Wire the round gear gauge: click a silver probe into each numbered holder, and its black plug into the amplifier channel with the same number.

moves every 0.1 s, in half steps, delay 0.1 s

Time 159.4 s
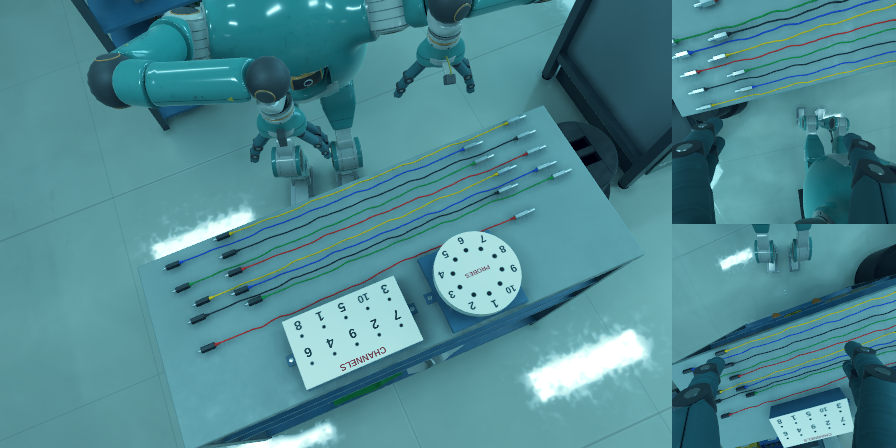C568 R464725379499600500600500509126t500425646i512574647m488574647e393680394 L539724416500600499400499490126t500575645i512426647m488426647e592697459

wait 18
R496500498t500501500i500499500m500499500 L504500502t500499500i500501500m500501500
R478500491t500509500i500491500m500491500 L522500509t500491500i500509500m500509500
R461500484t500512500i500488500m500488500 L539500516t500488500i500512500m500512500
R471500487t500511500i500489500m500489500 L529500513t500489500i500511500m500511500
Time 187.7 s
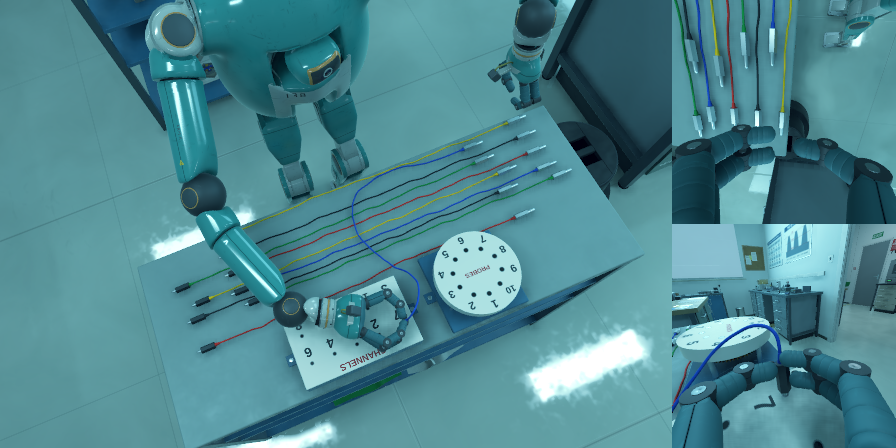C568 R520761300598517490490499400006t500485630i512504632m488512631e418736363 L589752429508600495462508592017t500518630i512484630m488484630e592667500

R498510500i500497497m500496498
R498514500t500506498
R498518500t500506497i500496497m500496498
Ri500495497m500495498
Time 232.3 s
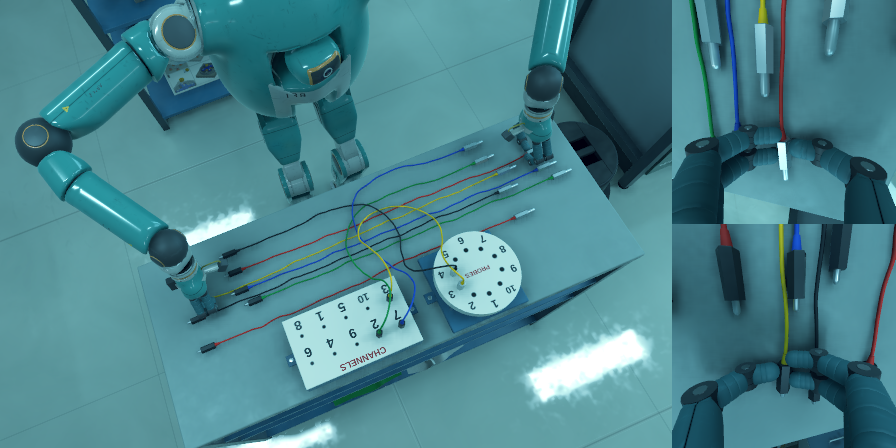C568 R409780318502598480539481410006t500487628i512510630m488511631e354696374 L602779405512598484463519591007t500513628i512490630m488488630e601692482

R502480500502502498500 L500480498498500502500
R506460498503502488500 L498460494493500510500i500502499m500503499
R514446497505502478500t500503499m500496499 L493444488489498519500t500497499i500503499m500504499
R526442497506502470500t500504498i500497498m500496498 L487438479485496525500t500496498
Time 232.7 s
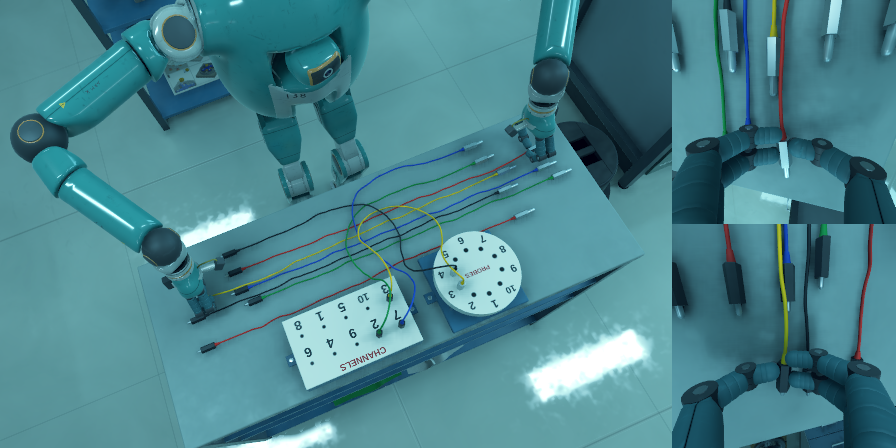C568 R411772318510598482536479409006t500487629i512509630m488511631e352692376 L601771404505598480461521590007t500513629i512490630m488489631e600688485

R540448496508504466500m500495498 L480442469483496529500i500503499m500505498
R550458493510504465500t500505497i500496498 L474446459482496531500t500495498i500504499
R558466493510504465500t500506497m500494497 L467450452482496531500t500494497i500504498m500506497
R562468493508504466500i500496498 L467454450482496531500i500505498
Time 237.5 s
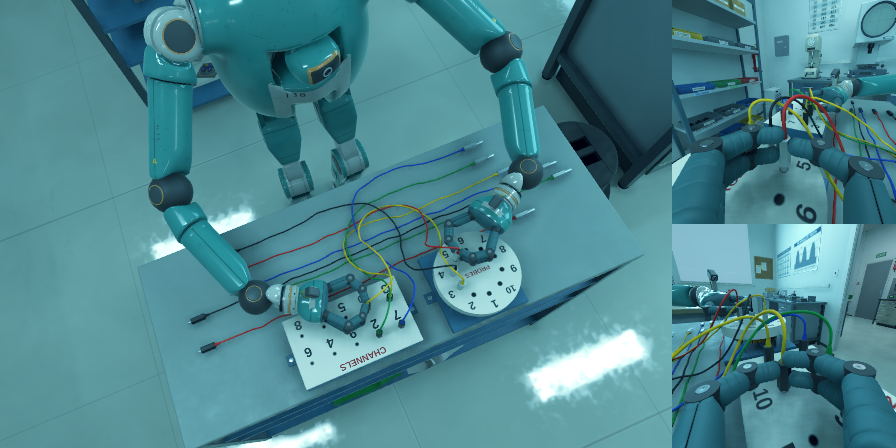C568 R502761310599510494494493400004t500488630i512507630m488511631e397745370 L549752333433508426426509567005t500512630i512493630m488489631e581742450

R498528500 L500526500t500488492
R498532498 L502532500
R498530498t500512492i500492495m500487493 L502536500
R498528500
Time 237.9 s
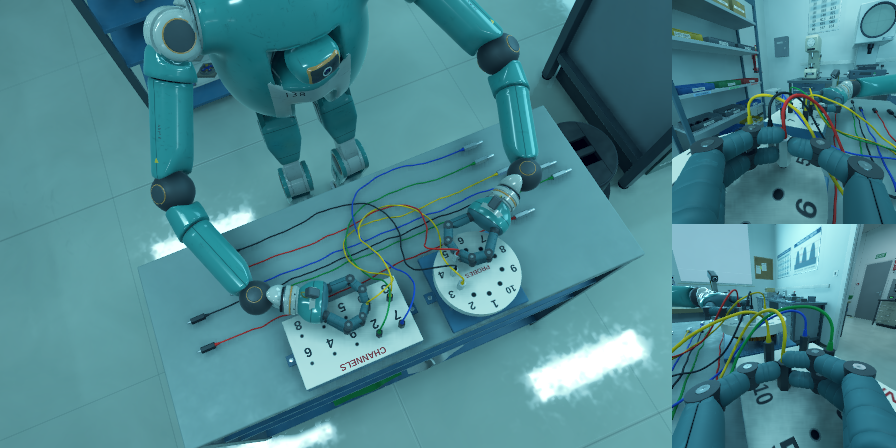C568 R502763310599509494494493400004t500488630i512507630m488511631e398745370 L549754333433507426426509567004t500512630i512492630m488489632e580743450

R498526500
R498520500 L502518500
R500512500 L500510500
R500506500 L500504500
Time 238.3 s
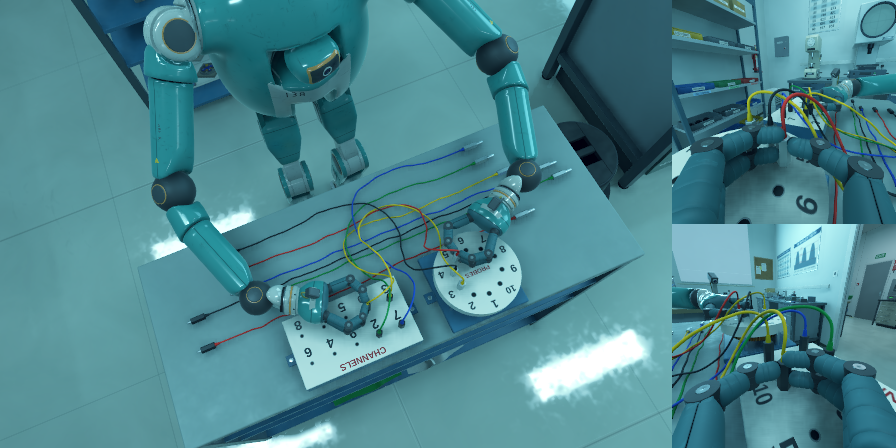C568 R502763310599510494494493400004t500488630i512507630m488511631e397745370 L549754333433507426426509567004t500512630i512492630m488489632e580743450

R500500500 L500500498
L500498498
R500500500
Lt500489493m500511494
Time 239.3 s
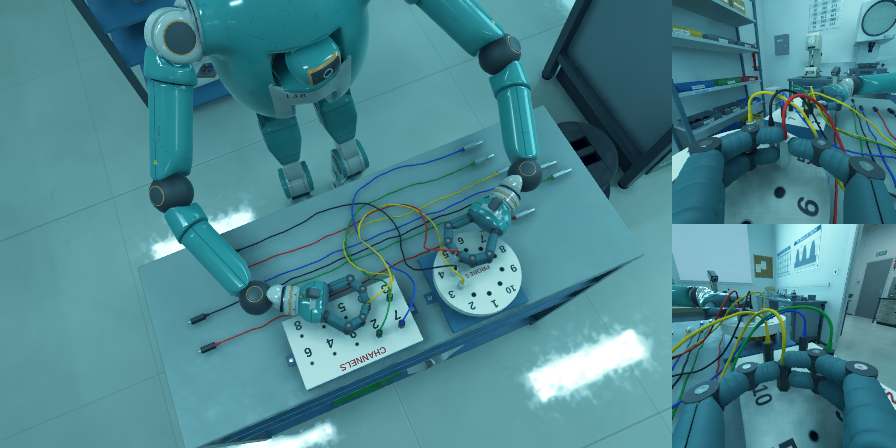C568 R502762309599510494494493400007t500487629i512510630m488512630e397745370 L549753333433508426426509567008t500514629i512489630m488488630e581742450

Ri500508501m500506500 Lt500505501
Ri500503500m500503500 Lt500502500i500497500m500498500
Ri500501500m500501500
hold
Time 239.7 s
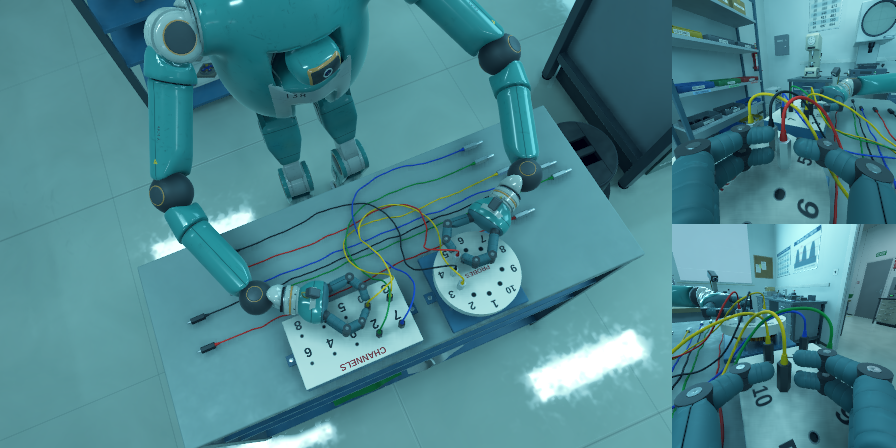C568 R502762310599510494494493400018t500482630i512517631m488517631e397745370 L549753333433508426426509567018t500518629i512483630m488483630e581742450

R500502500t500501500
Rt500501500
hold
R500500500 L500500502
R496488500 L502488504
R488472501 L508474508
R472462503 L519462519
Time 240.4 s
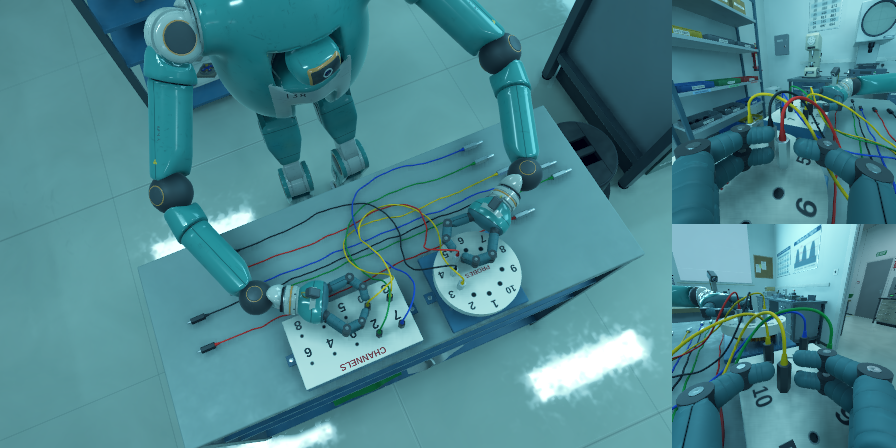C568 R501760309599510494494493400017t500482630i512517631m488517631e395744369 L549752333433508426426508567018t500518629i512483630m488483630e582741451

R456460504500500502500e446474497 L530458533500500498500e534468534
R442466501499498512500e435454489 L536464540505502490500
R436474501495494522500 L540474544513504481500
R434484499494494530500 L542484544519504475500
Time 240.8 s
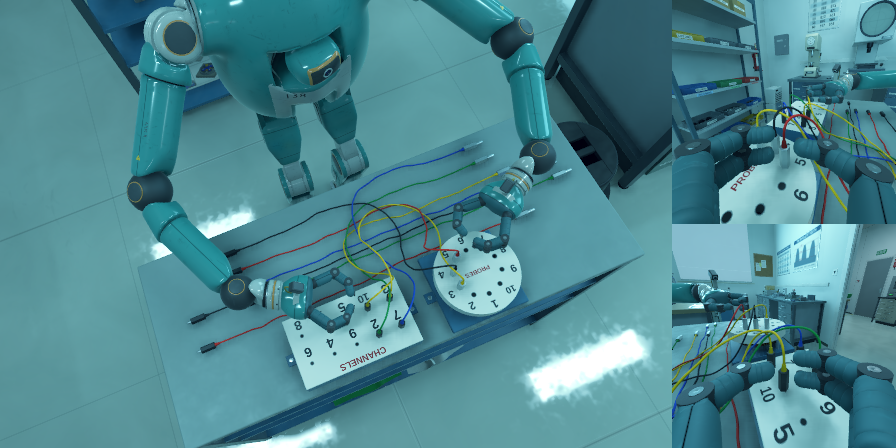C568 R491752310598517494495492400017t500482630i512517631m488517631e381735367 L556743340434514427427510568018t500518629i512483630m488483630e591731459

R434490499494494534500 L542492542521504471500
R432492497494494534500 L542494544521506471500
R432494499494492534500 L540492544521506471500
R434494499494492536500 L540492542521506471500
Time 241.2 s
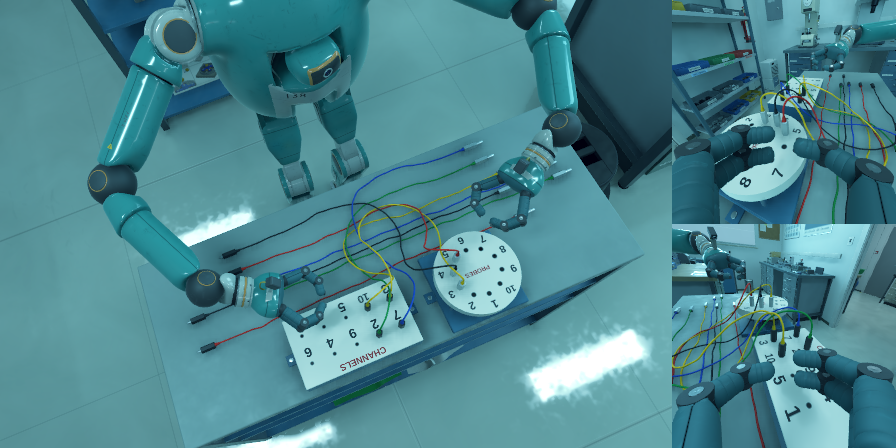C568 R476751310591540497502487401017t500482630i512517631m488517631e371720366 L565742350437538433432515572018t500518629i512483630m488483630e598715465

R434492499494494536500 L540494542521506471500
R434496497494494536500e478434499 L540498542523506471500
R436498499494494536500 L538500542523506471500
R436502497494494534500 L540504542521506471500
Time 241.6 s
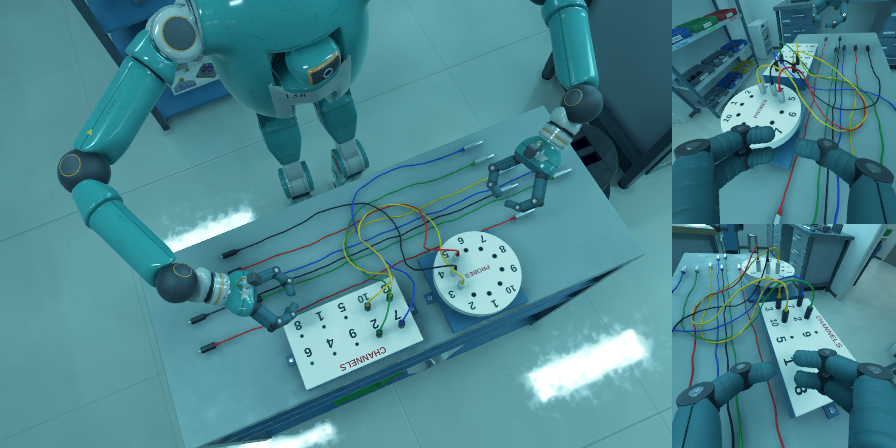C568 R461750309577563498511484402017t500482630i512517631m488517631e365706366 L573741360445561443439517577018t500518629i512483630m488483630e600703468

R434510499496492534500 L540514544521506471500
R434512499494492536500 L540520544521506471500
R434516499494494536500 L540526542521506471500
R434520499494494536500 L540532542523506471500
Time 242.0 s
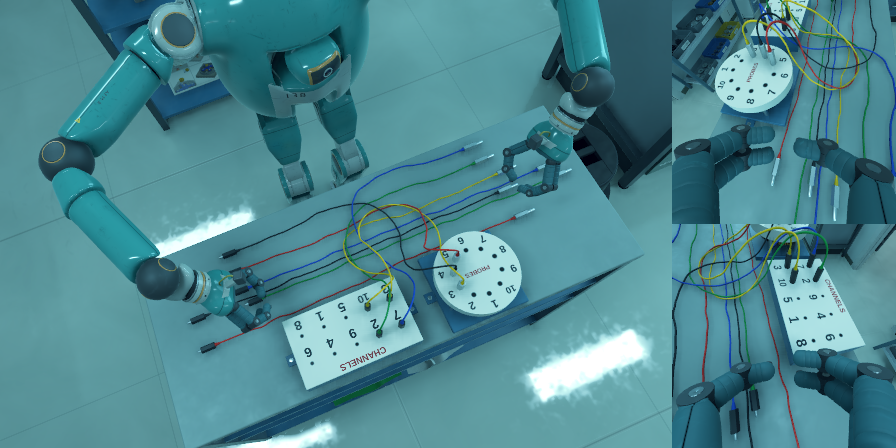C568 R446752309558581498521483404017t500482630i512517631m488517631e363699366 L583745370459580456446518582018t500518629i512483630m488483630e601697470

R434520497494494534500 L538530542521506471500
R434522497494494534500 L538532542521506471500e500480504
R436522499494494536500 L538532544521506471500
R436522499494494536500 L538532544521506471500
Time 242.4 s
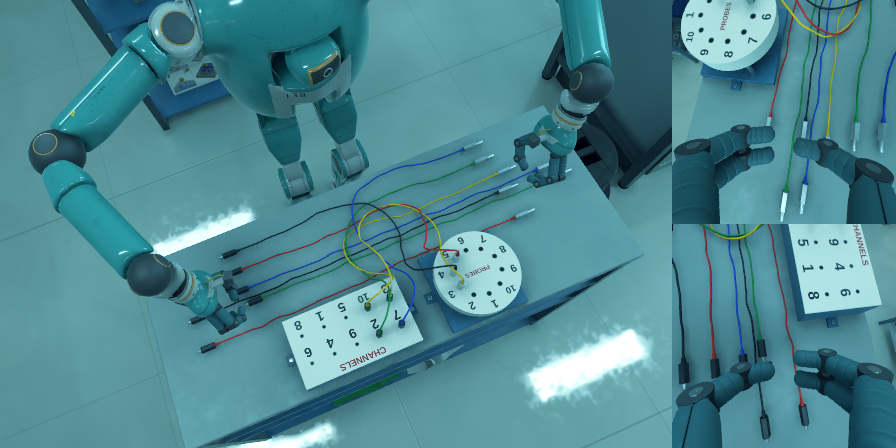C568 R430757309535594497529486405017t500482630i512517631m488517631e362695367 L592752379476593471453515587018t500518629i512483630m488483630e601693471

R436522499494494534500 L538534542521506471500
R438530499494494534500 L536540540521506471500
R444538499494494532500e502494498 L534544536519504473500
R454546500495496528500 L528548531517504477500
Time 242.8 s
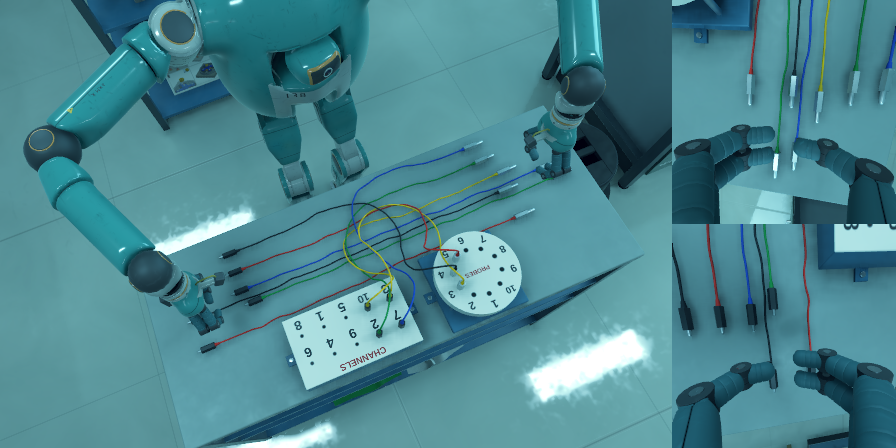C568 R416763309510599493536490407017t500482630i512517631m488517631e361693368 L600761389496599486460511591018t500518629i512483630m488483630e601693471

R466546500495496522500 L521550525513504481500
R482532499497498512500 L511532513507502490500
R494512500
hold
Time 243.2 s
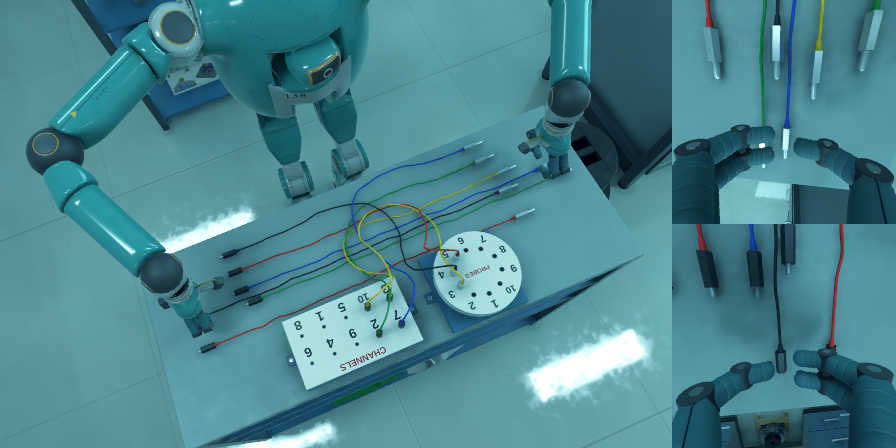C568 R409771309497599490540492409017t500482630i512517631m488517631e362695367 L604769393507600494463508592018t500518629i512483630m488483630e601695470

L500500500
R500502500 L502504500500500498500
R494518498492502494500 L506520504492500494500
R490536497484502491500 L508536506484498493500
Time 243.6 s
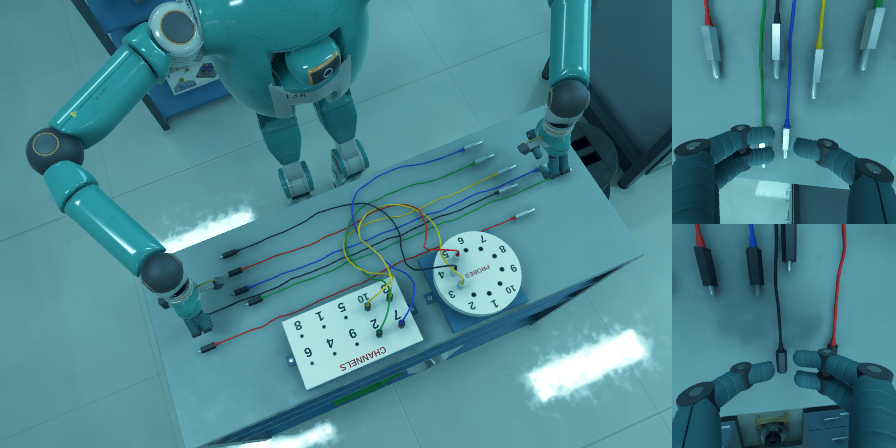C568 R409771309497599489539491409017t500482630i512517631m488517631e360695368 L605770393508599493463510592018t500518629i512483630m488483630e601696471

R490536501486502493500 L506536506486498495500
R494528500492500494500 L502530504492500496500
R498526498 L502526500
R500522498 L500522500
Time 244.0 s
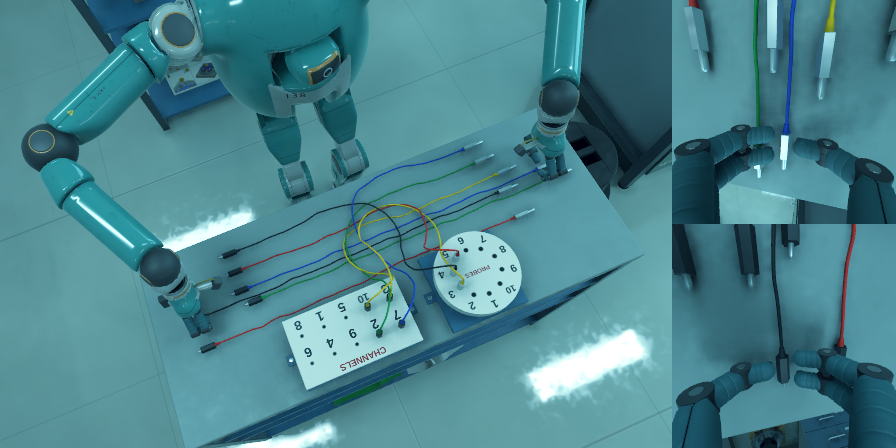C568 R407778308502598481538481409017t500482630i512517631m488517631e358697370 L606777394512598485463519591018t500518629i512483630m488483630e601697474

L500512500
R500504502 Lt500500501
hold
Rt500499501
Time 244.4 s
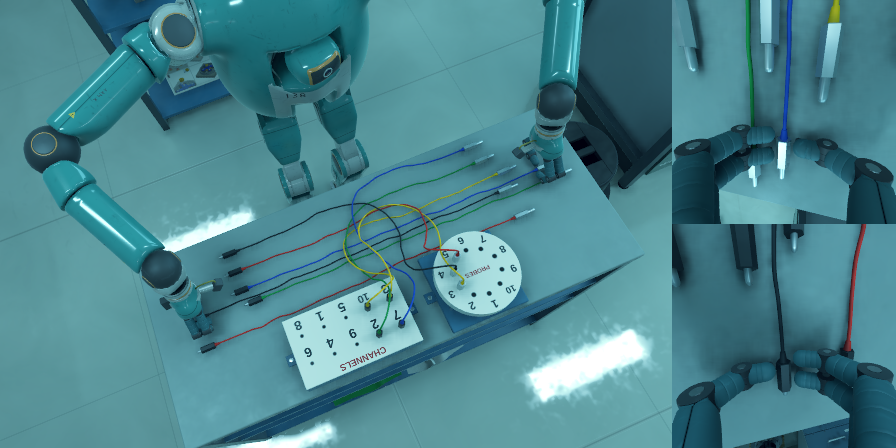C568 R407780308502598481538481409016t500484629i512517631m488517631e358698370 L606779394512598485463519591017t500517628i512483630m488483630e601698474

Rt500503501i500496500m500496500 Lt500497501i500504500m500504500
R500502500t500504501i500495500m500495500 Lt500496501m500505500
Ri500495500m500495500 Li500505500m500505500
Rt500503500i500495500m500495500 L500500498t500497501i500505500m500505500
Rt500498500i500495500m500500499 Lt500502501m500499500
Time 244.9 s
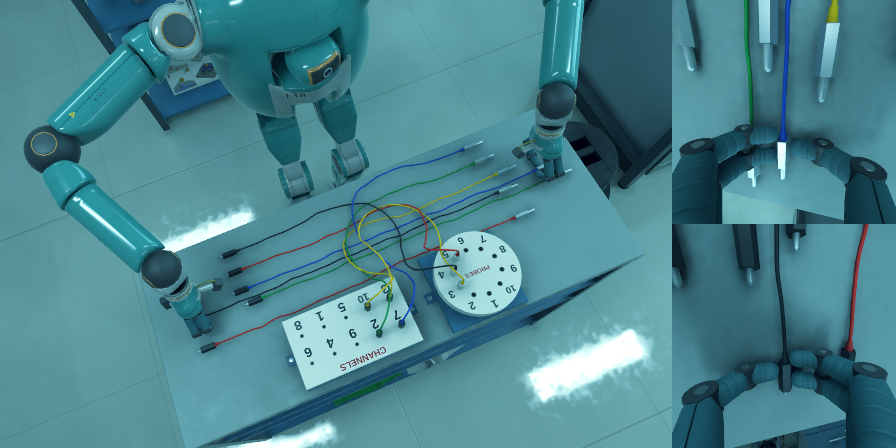C568 R407780308502598481538481409009t500487629i512512631m488513631e358698370 L606779394512598485463519591009t500513629i512488630m488487631e601698474

Rt500500499i500499499m500499499 Li500505500
R500500500t500502498i500499498m500497498 Lt500500499i500501500m500502499
R500500500i500500499m500497499 L500502500t500497499i500501499m500504499
Rt500503499i500499499
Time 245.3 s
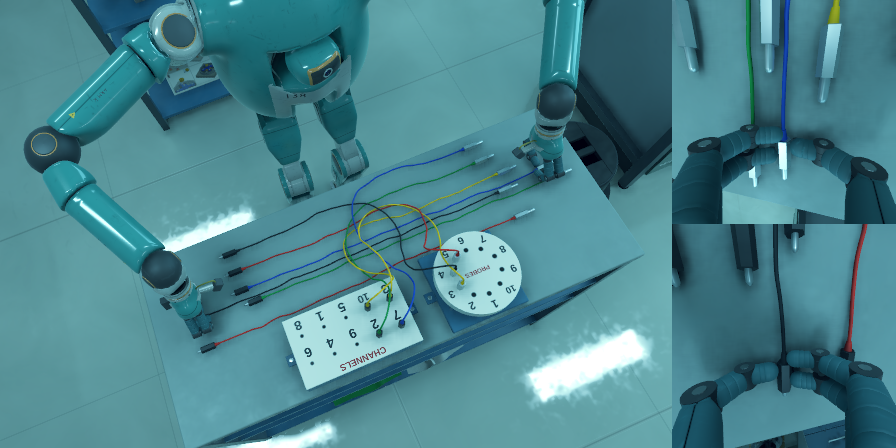C568 R407780308502598481538481409008t500486629i512511630m488512630e358698370 L606779394512598485463519591008t500514629i512491631m488487631e601698474

R500502500 Lt500497499i500501499m500504499
hold
Ri500498499m500497499 L500502500t500497499
Li500502499
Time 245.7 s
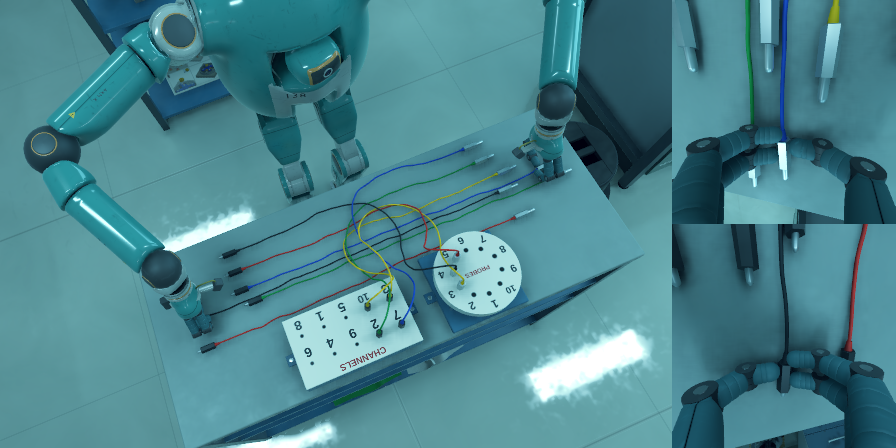C568 R407780308502598481538481409007t500487628i512511630m488512630e358698370 L606779394512598485463519591007t500513629i512490630m488488631e601698474

hold
hold
R500492500 L500492500
R502480500500502498500 L500480498498500502500
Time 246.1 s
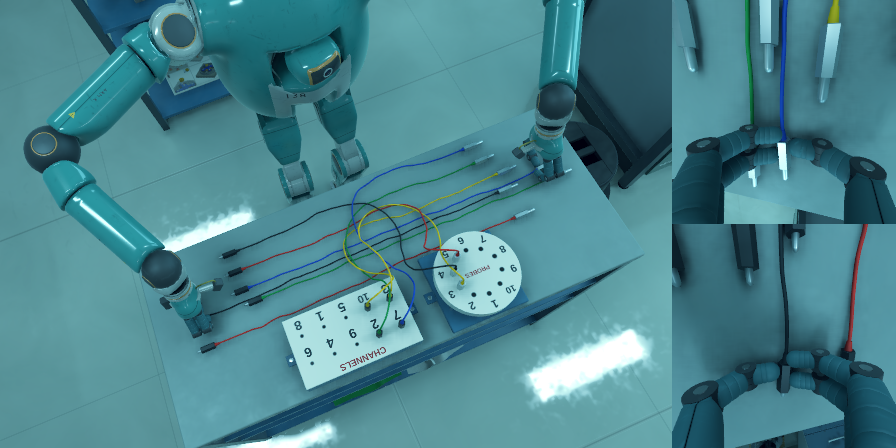C568 R407780308502598481538481409007t500487628i512511630m488512630e358698370 L606779394512598485463519591007t500513629i512490630m488488631e601698474

R506458498501502488500 L498460494492498508500
R512444495505504478500t500503499i500498500m500497499 L496444492489498519500t500496498i500502499m500504498
R524442493506504470500i500497499m500496498 L487438485485496527500i500503499m500505498
R538450490508504466500t500504498 L481440475481496529500t500495498
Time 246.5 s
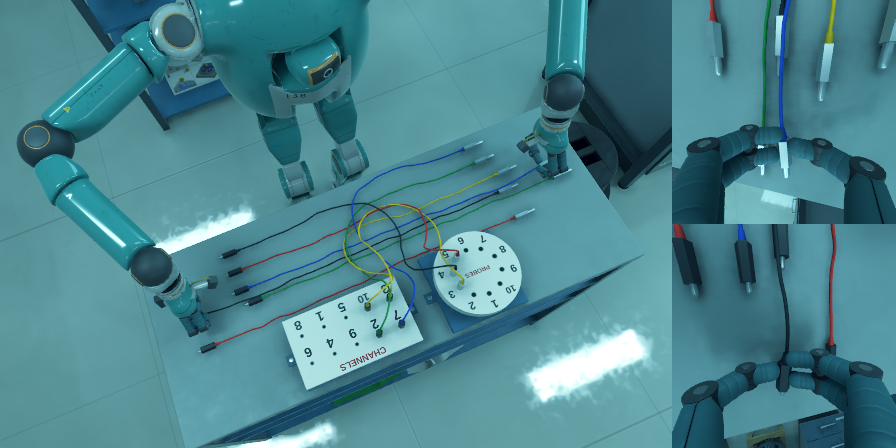C568 R410771308513598483534479408006t500487629i512510630m488512630e355694372 L605769393503598479460520589006t500513629i512491630m488489631e601693477

R549458487508506466500t500505498i500496499m500495498 L474448469481496529500i500504498m500506497
R555464487506506466500t500506497i500496498 L470452465482496531500t500494497i500504498
R558468489506504466500m500494497 L468454464482496531500i500505498m500507497
R560468489506504464500t500507497i500495498m500493497 L468452462482496531500t500493496i500505497m500507496
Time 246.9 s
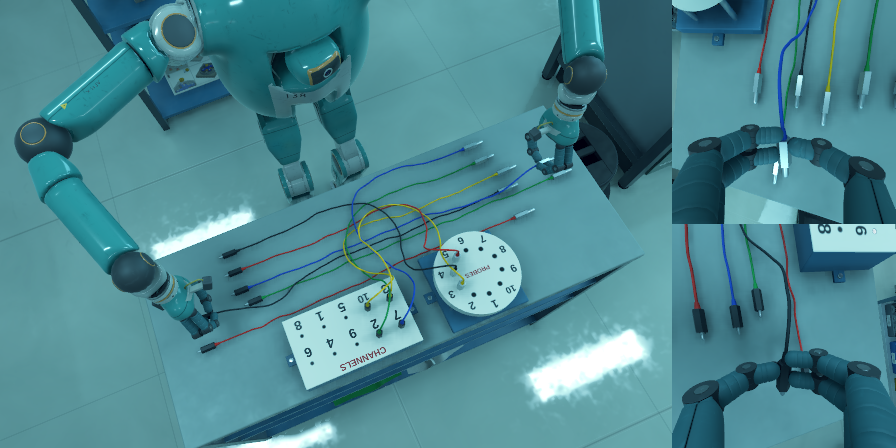C568 R421762305537592487524476406006t500488629i512509630m488512631e356695372 L598758385482592465452523585006t500512629i512491630m488489631e601692479

R557468487508506464500t500507496 L466454462482496531500t500492496m500508496
R557470487508506466500t500508495i500494497m500492496 L466454462482496531500t500492495i500505497
R557470487506504466500e513518489 L466456464481498529500t500491495i500506497m500509496
R559470487506506466500 L468458464481496529500
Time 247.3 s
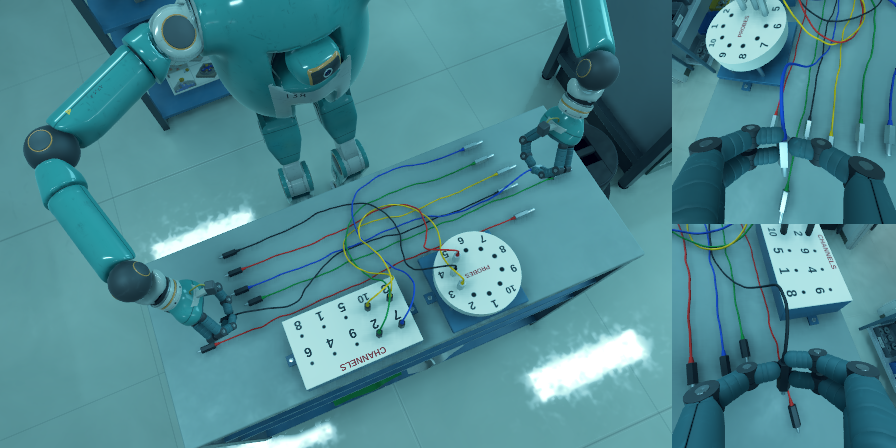C568 R435755303560580490514477404005t500488629i512508630m488511631e359699370 L590747377464580453445522580005t500512630i512492630m488489631e601694478

R559474487506506466500 L466462462482496531500
R562480489506504464500 L462468458482496531500t500490493i500507496m500510494e499520488
R569488486508504464500 L460480456480496531500
R577490484508506466500 L456486452479496529500t500488493i500508496m500511494
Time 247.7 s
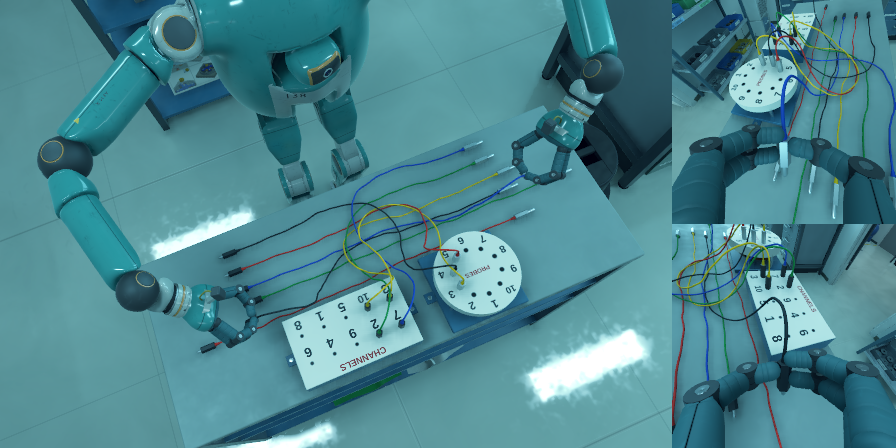C568 R449749300578562491505479402005t500488629i512508630m488511631e364707367 L582738368449563441438520576005t500512630i512492630m488489632e601698475

R583500484508506466500 L453498448482496531500
R585502482506506466500 L451502446482496531500
R587506482506506464500t500509495i500494497m500491496 L449506447482496531500
R587506482506506464500e566560491 L449506447481496529500t500488492i500508495m500512493
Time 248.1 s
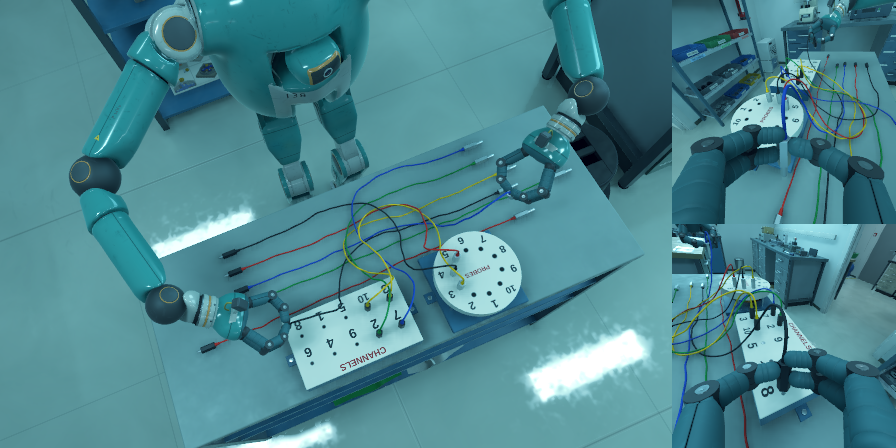C568 R467748296591540490496485401005t500488629i512508630m488511631e376721363 L572737356438540432432515571004t500512630i512493630m488489632e599712469

R585508484506506466500e574560494 L449508447481496529500e472586463
R585508484506506468500e584568500 L449510447481496529500e462596462
R577520488507504472500e588560504 L451520448485496525500e456588460
R568532491505504480500 L456530454489498517500
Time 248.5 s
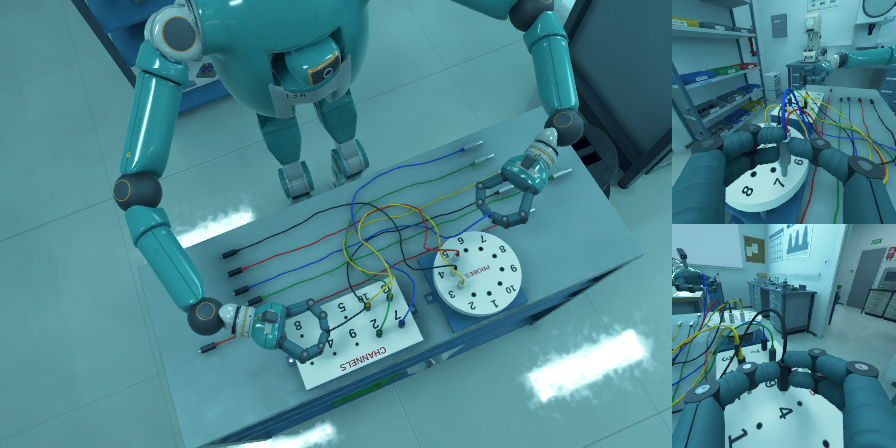C568 R486750292598516488489492401005t500488630i512508630m488511631e394734363 L561739345434517427427509568004t500512630i512493630m488489632e592730461

R548534492501504488500 L468534466492498508500
R530538496 L481538479496500504500
R514522497 L492524492
R504506500 L496506498
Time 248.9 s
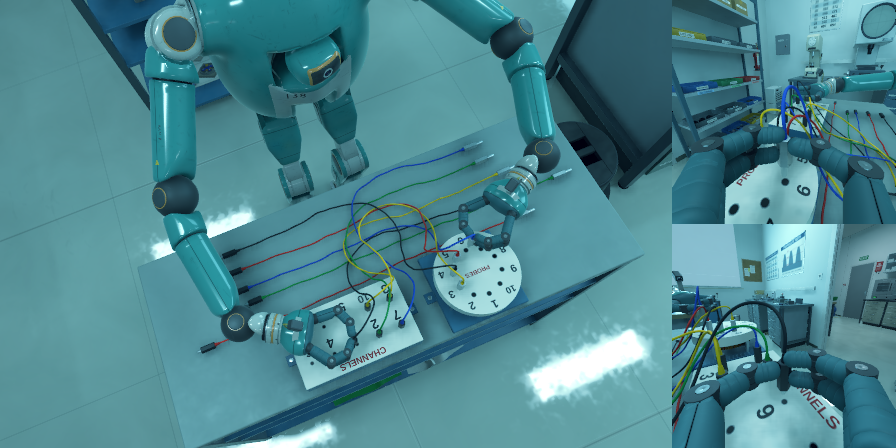C568 R496757291599508487487494401005t500488630i512508630m488511631e404738364 L555746338433509426426507567004t500512630i512493630m488489632e586738456

hold
R498502500500500500500
hold
hold
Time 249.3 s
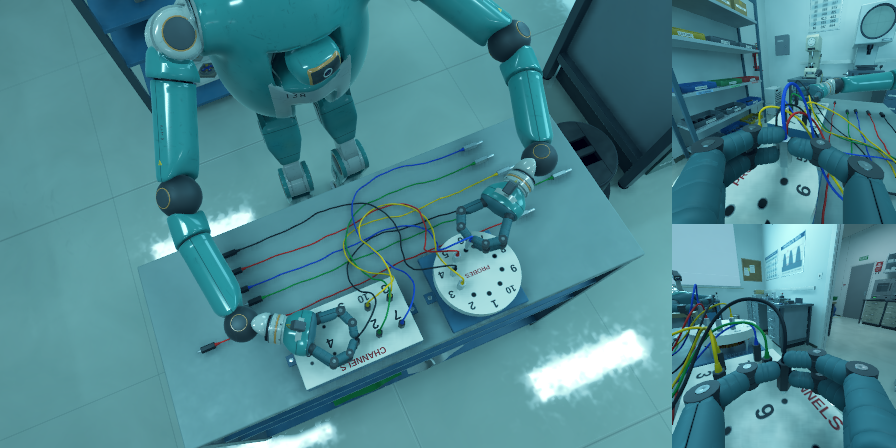C568 R496757291599508487487494401005t500488630i512508630m488511631e405738364 L555746338433509426426508567004t500512630i512493630m488489632e586738456

hold
hold
R500508500496500500500 L500506500
R500514500494500502500 L502514500500500502500
R500516500 L502516500
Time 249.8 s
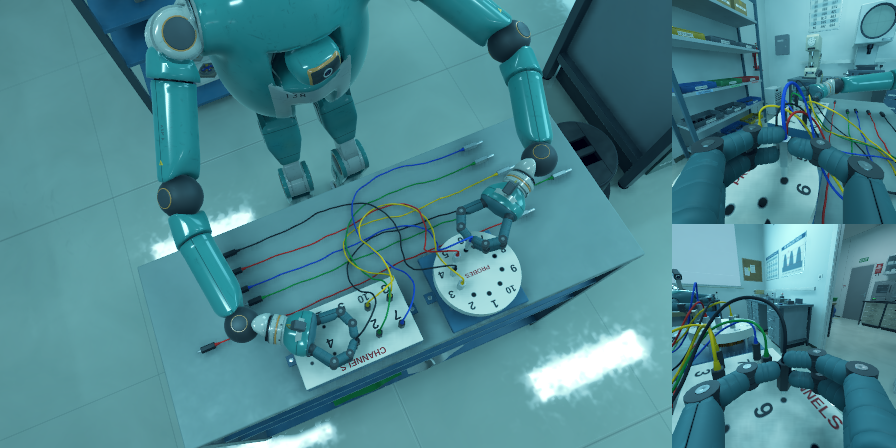C568 R496759291599509487487491401005t500488630i512508630m488511631e405738364 L555748338433509426426507567004t500512630i512493630m488489632e585739455

R500510500 L500512500
R500510500 L500512500
R500512500 L500514500
R500512500 L500514500
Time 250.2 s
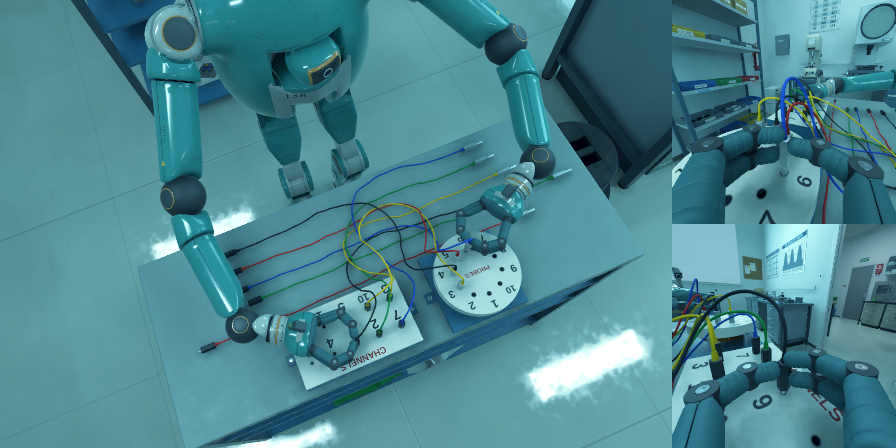C568 R496761291599509487487491401005t500488630i512508630m488511631e407738364 L555750338433509426426507567004t500512630i512493630m488489632e584740455

R498516500t500510494i500493497m500490495 L500516500
R498518500t500511493i500493496 L502520500
R500520500t500512493i500492496m500488494 L502520500
R500522500t500512492i500492495 L500522500
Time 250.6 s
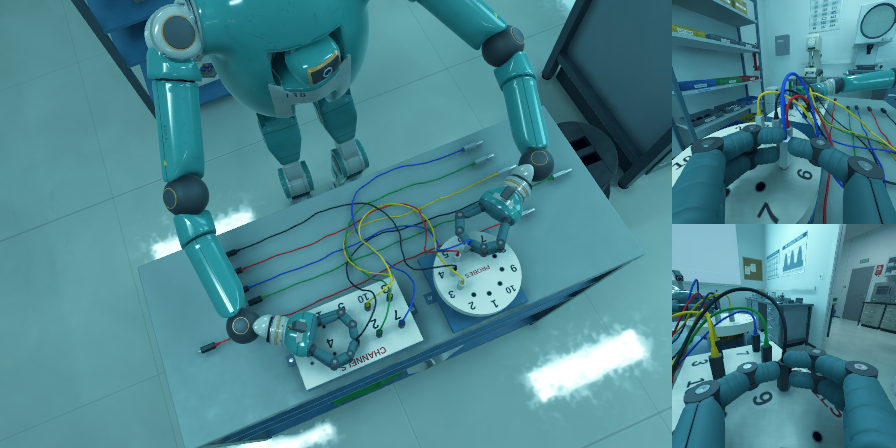C568 R496762291599508487487491401004t500488630i512508630m488511631e408739364 L555752338433508426426507567004t500512630i512493630m488489632e583742455

R498526500 L502526502
R498526500 L502528502
R498528500 L502528502
L502528502
